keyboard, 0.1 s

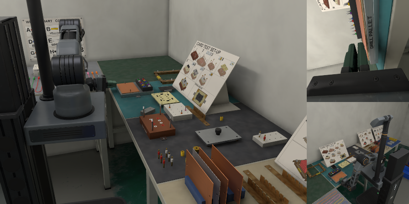R -227 513 1434, 95 10 31, -10 100 -2, 5. Base. Camera 557, 0 40 92, 100 1 0

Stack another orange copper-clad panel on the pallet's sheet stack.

> a3 r21 s1 z3
